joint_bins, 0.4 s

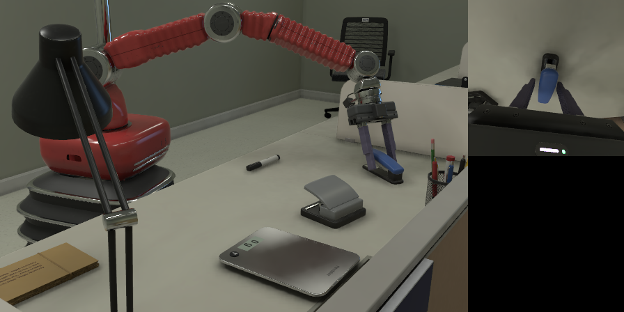R joints -15 66 47 -28 57 75, 844 104 32, 30 -33 -89, 73 68 0, 58. Camera 977 -1303 502, -35 88 -31, 93 37 -1

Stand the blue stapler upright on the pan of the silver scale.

128 128 127 128 128 128 8
